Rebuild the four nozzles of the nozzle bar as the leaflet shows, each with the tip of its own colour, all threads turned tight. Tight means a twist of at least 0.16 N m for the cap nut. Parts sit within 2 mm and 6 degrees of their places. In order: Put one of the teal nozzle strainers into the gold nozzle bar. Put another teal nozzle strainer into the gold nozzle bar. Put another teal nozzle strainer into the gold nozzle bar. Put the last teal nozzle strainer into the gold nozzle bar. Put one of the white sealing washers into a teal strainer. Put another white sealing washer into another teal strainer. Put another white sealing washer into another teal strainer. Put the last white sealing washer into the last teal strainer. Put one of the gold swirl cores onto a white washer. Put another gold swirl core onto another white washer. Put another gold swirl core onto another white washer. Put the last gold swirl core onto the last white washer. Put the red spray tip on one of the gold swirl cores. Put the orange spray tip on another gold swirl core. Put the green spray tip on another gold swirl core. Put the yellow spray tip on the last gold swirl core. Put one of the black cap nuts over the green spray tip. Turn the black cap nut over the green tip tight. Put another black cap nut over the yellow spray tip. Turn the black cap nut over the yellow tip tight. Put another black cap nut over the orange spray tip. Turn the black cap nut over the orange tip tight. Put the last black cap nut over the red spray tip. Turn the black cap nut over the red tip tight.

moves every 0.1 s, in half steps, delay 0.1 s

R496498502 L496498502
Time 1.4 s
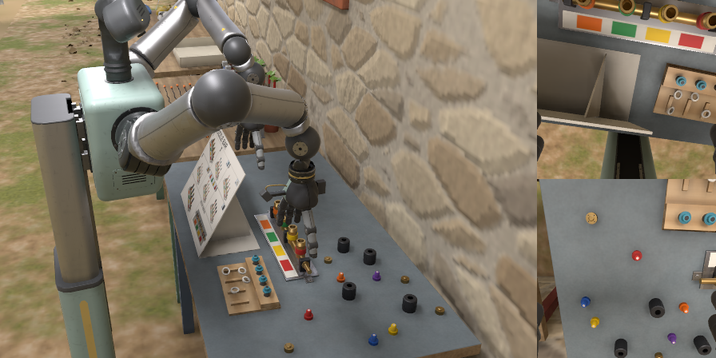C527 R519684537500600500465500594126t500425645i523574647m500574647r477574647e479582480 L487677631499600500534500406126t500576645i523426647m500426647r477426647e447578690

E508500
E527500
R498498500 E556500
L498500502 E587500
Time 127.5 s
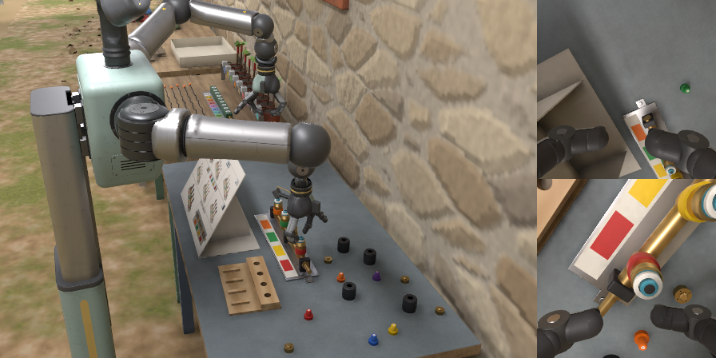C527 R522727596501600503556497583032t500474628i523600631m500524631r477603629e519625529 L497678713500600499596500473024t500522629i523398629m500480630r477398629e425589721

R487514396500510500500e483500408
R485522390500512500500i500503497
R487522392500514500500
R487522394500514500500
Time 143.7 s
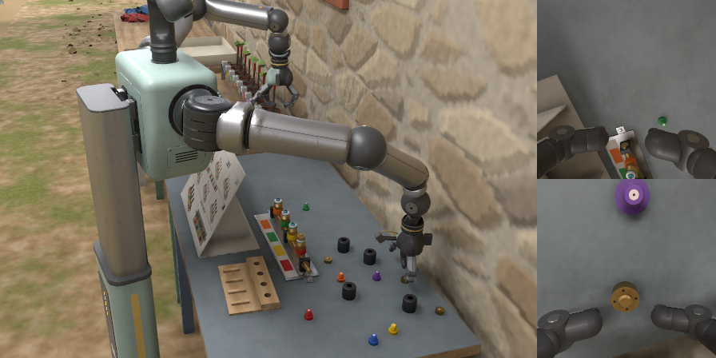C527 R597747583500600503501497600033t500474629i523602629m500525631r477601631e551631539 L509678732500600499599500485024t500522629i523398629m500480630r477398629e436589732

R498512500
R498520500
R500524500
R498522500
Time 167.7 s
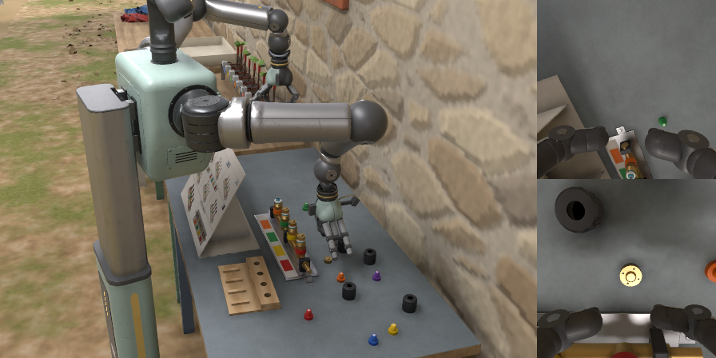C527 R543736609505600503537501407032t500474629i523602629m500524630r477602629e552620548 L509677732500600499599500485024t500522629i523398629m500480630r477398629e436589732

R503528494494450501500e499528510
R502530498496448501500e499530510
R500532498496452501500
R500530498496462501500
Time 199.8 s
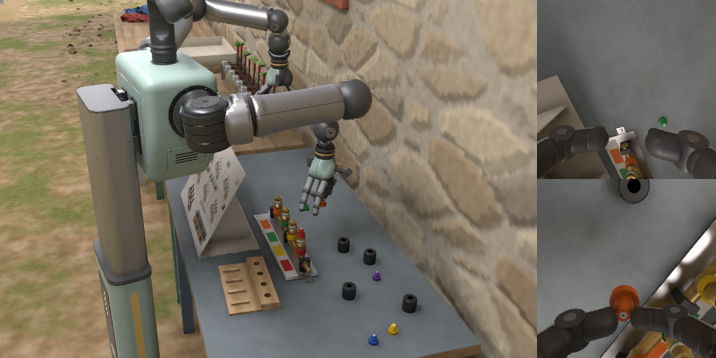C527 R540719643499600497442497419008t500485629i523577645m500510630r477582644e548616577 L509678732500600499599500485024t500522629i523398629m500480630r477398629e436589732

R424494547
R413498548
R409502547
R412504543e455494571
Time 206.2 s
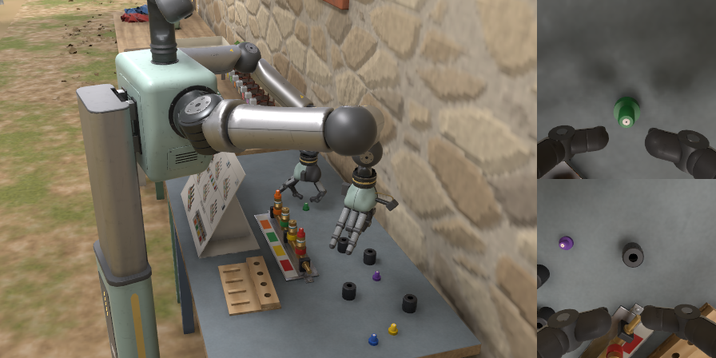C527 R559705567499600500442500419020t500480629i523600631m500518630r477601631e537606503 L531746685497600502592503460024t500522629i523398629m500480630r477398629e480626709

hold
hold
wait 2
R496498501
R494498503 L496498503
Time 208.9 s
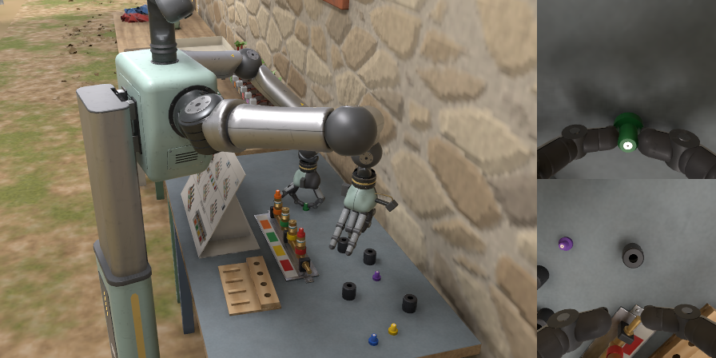C527 R559705568499600500442499419020t500480629i523600631m500518630r477601631e537606503 L530752685497600501592503460011t500516630i523398629m500488632r477398629e480631708

Lt500497497i500503503m500506496r500503503
Lt500496497i500506505m500508495r500506505
Li500506505m500507497r500506505
Lt500495498i500506505m500507497r500506505
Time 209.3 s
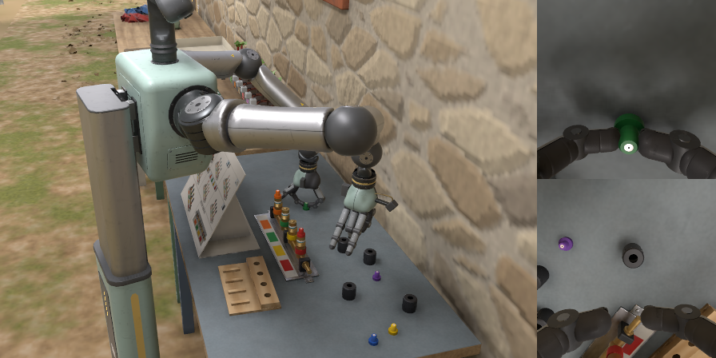C527 R559705568499600500442499419020t500480629i523600631m500518630r477601631e537606503 L530752685497600501592503460009t500516628i523401632m500489630r477401632e480631708

Li500506505r500506505
Li500507505m500507497r500507505
Li500507504r500507504
L498488500i500507504r500507504
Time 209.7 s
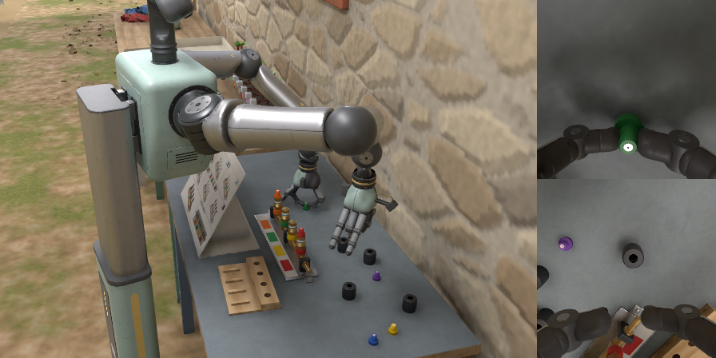C527 R559705568499600500442499419020t500480629i523600631m500518630r477601631e537606503 L530752685497600501592503460009t500516628i523408638m500489630r477408638e480631708

L496472500i500507504m500508496r500507504
L495450495i500507504r500507504
L493434491i500507504r500507504
L490428483i500506503r500506503
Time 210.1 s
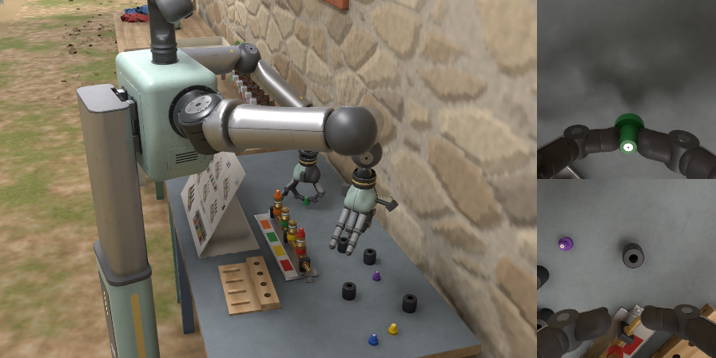C527 R559705568499600500442499419020t500480629i523600631m500518630r477601631e537606503 L530745685497600502592503460009t500516628i523417642m500489630r477417642e479627710

L485430474
L482438464
L479448455
L475456444e505472493
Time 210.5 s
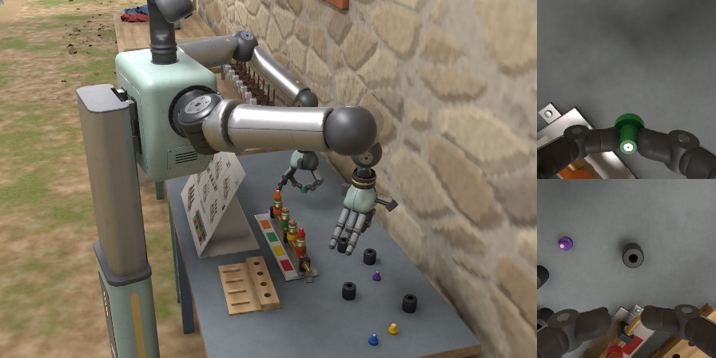C527 R558705568499600500442499419020t500480629i523600631m500518630r477601631e537606503 L527730678498600502591503460009t500516628i523421645m500489630r477421645e477617712

L470462436498500502500e510474485
L465470427e514486482
L462478417
L459482410
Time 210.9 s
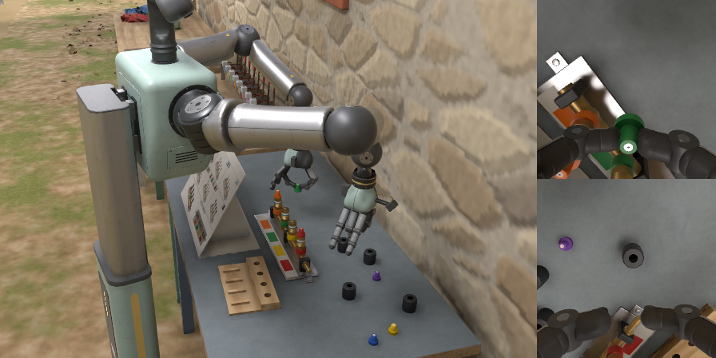C527 R559705568499600500442499419020t500480629i523600631m500518630r477601631e537606503 L521723663497600501592503460009t500516628i523421645m500489630r477421645e479612710

L459486410
L463490421
L471496438
R498498502 L480504463
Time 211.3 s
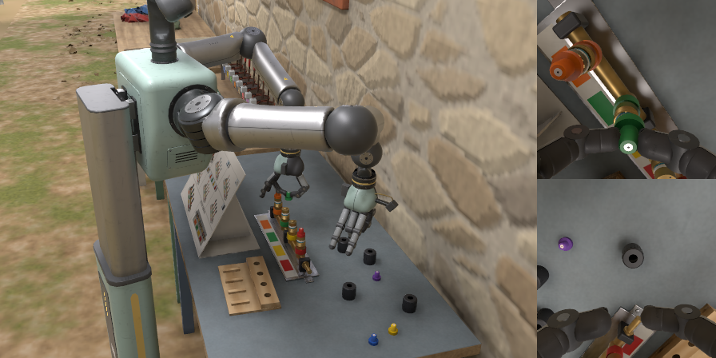C527 R559705567499600500442499419020t500480629i523600631m500518630r477601631e538605503 L513720645497600501592503460009t500516628i523421645m500489630r477421645e484612703

L488506482
hold
hold
L498500502
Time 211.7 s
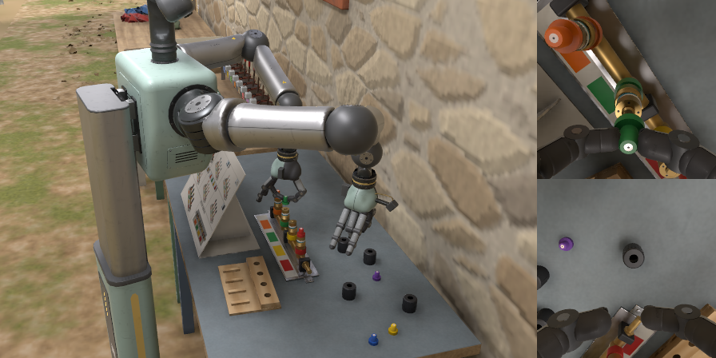C527 R559705568499600500442499419020t500480629i523600631m500518630r477601631e538605504 L511721642497600501591503460009t500516628i523421645m500489630r477421645e486614700

hold
hold
L496508501502500498500
L496516501504500499500
L496520501
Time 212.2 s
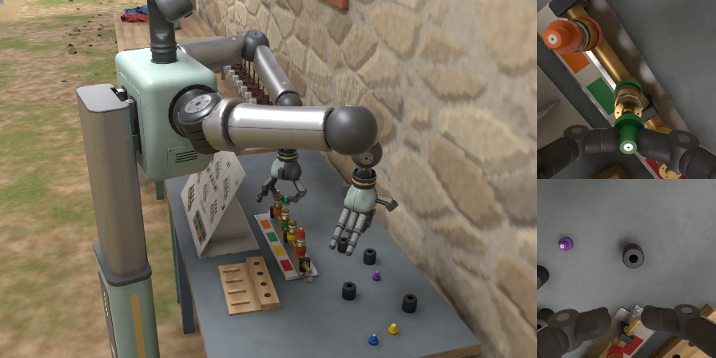C527 R559705568499600500442499419020t500480629i523600631m500518630r477601631e538605504 L511722642497600502592503460009t500516628i523421645m500489630r477421645e486614699

L496518501502500500500
L496514501
L498508502
hold
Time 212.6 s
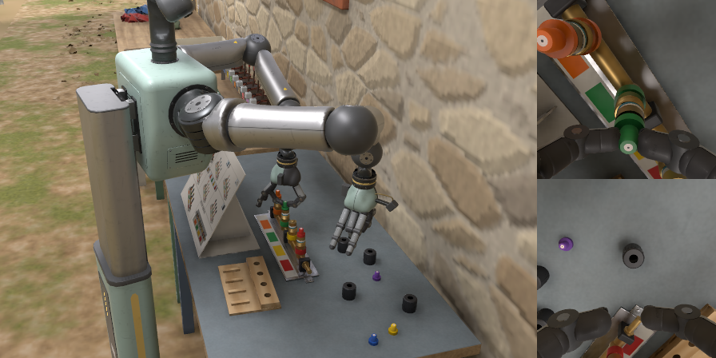C527 R559705568499600500442499419020t500480629i523600631m500518630r477601631e538605504 L511726642497600504591504460009t500516628i523421645m500489630r477421645e488617698

hold
Lt500497499i500501500m500506497r500501500
Lt500499499m500502499
Lt500501500i500499500m500499500r500499500
Li500499500r500499500
Lt500501500m500499500
Lt500501500
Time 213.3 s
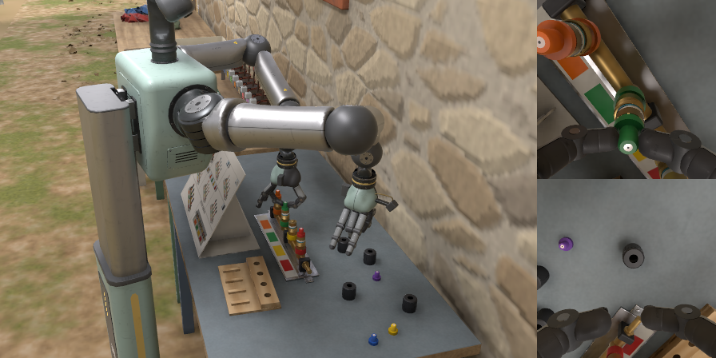C527 R559705568499600500442499419020t500480629i523600631m500518630r477601631e538605504 L511727642497600503591504460012t500517628i523421645m500488630r477421645e488617698

Lt500504500m500497500
Lt500505500m500496500
L498500500t500504500
Lt500501500i500489494m500497500r500489494
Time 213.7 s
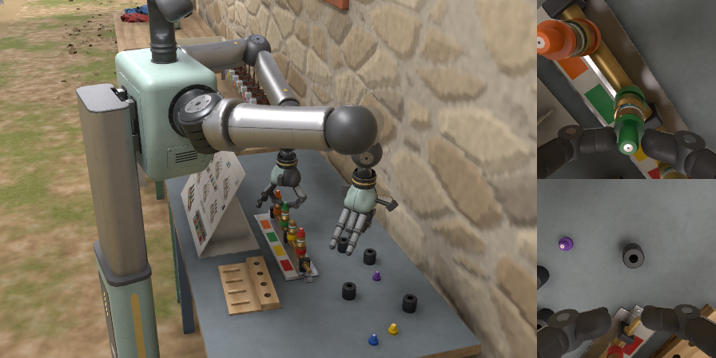C527 R559705568499600500442499419020t500480629i523600631m500518630r477601631e538605504 L511727642497600503591504460018t500520628i523421645m500485630r477421645e488617698

R498498500t500498500m500502500 Li500486492m500498500r500486492
R501496494 Lt500499501i500482488r500481488
R504498484500498500500 L496496501t500499501i500487491
R512512469500496500500 L496488501i500490492r500490492
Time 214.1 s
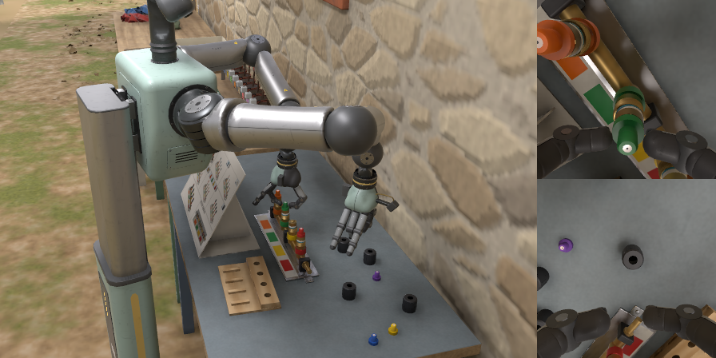C527 R559705567499600500442499419022t500479629i523600631m500519630r477601631e537606503 L511727642497600503591504460020t500520628i523406636m500483630r477405636e488617698

R520528456500492500500 L498476502i500494495
R525544445500488500500 L497466510r500497497
R530556437500484500500 L497460526i500498498r500496497e483466524
R532562433498480500500e487540476 L495460554e469460542
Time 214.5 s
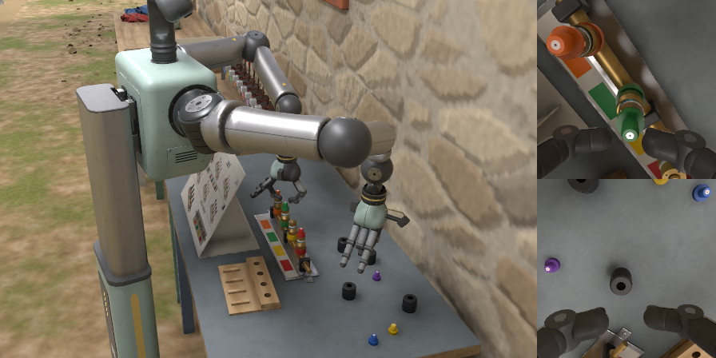C527 R564713556499600500448499414023t500479629i523600631m500519630r477601631e534609498 L511721643497600504591504460020t500520629i523399630m500482630r477401632e487614699

R530562433498480498500e488544480 L494462580498500500500i500499499
R530564437498480498500e490544483 L492468598r500499499
R528568439498480500500 L493474608
R525570445500482500500 L493478608
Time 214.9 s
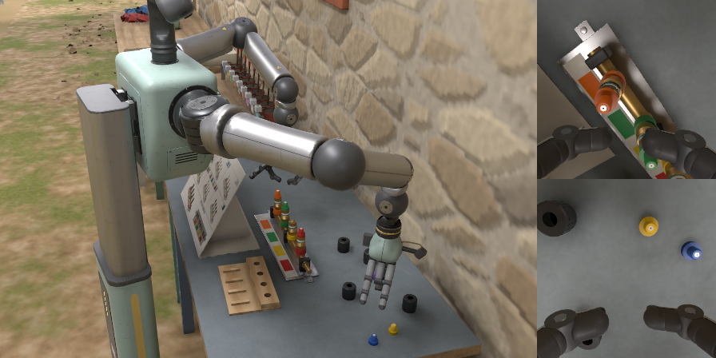C527 R572728541499600498462498408023t500479629i523600631m500519630r477601631e531618493 L510714661497600502592503460020t500520629i523398629m500482630r477397629e477607711

R524566453500484498500 L495478608498500498500
R514558466498488500500e505530511 L493480608
R508546481 L493480608
R501530492500498498500 L492480610500500498500
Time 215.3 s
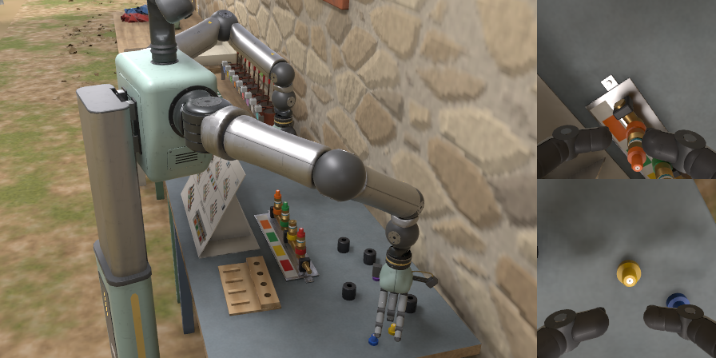C527 R576742531499600497472497404023t500479629i523600631m500519630r477601631e532625494 L510710685498600501591502460020t500520629i523398629m500482630r477397629e461604724

R500514500500498498500 L492480610
R498504500 L492480610e451488522
L493480608498500500500e458490517
L493482606e462496515
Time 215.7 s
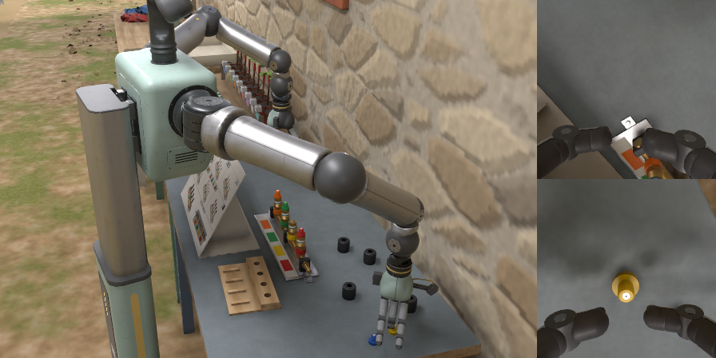C527 R577745531499600497473497404023t500479629i523600631m500519630r477601631e533627495 L509706709499600501591501460020t500520629i523398629m500482630r477398629e448601732

L494488600e474502511
L495494586e485502506
L494502564500500498500e494502503
L495506538
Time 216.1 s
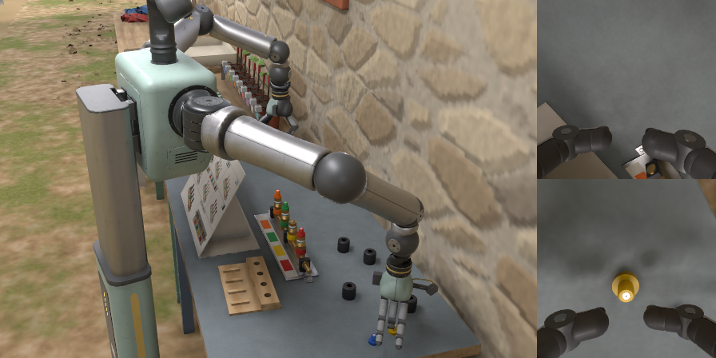C527 R577745531499600497473497404023t500479629i523600631m500519630r477601631e533627495 L509704729499600499591500459020t500520629i523398629m500482630r477398629e441601734

L498506518
L497504506
hold
hold
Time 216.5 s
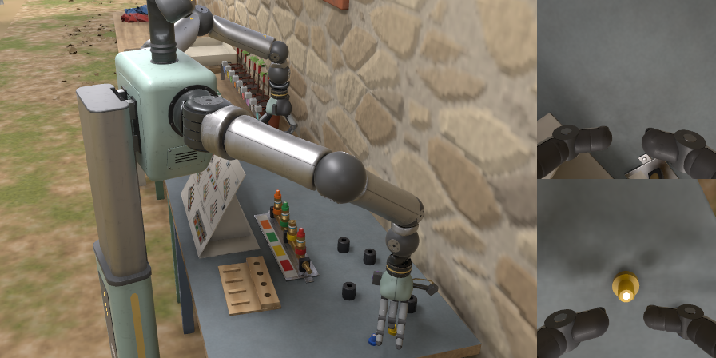C527 R577745531499600497473497404023t500479629i523600631m500519630r477601631e533627495 L508705733500600499591500460020t500520629i523398629m500482630r477398629e440602735

hold
R500506498
R504516497
R504524497
R502526498
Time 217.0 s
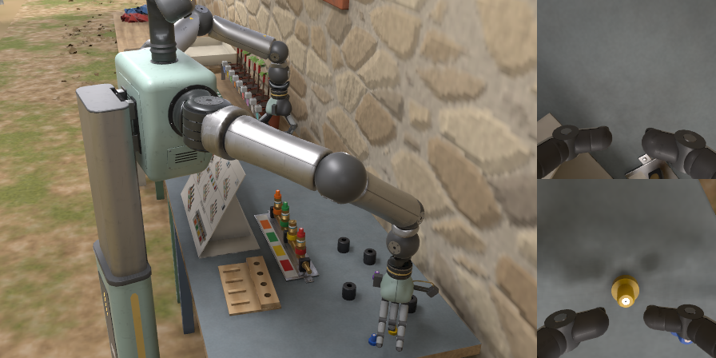C527 R577747530499600497473497404023t500479629i523600631m500519630r477601631e533627496 L508705733500600500591500460020t500520629i523398629m500482630r477398629e440602735

R500518500
R498508500
R498502500
hold
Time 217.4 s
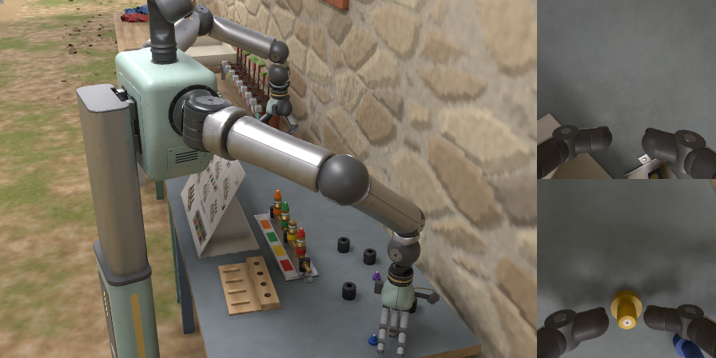C527 R578751530499600497473497404023t500479629i523600631m500519630r477601631e535629498 L509705733500600500591500460020t500520629i523398629m500482630r477398629e440602735

hold
Rt500503500i500502498m500499500r500502498 L498500500
Rt500506500m500496500
hold
Ri500503497m500496500r500502498
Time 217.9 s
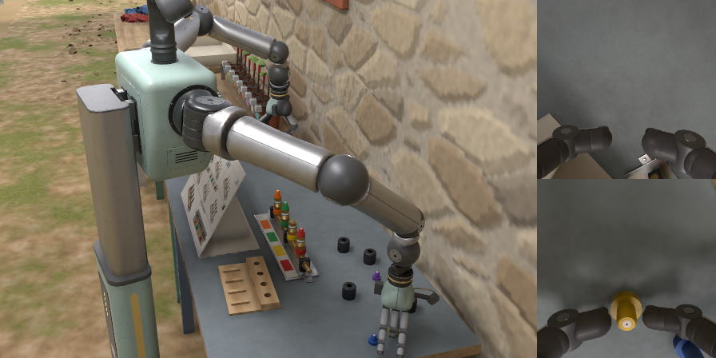C527 R578752530499600497473497404019t500481629i523600632m500518630r477601631e535630498 L508705733500600500591500460020t500520629i523398629m500482630r477398629e440602735

Rt500503500m500496500
Rm500496500
Rt500503500m500496500
Rt500499500m500499500
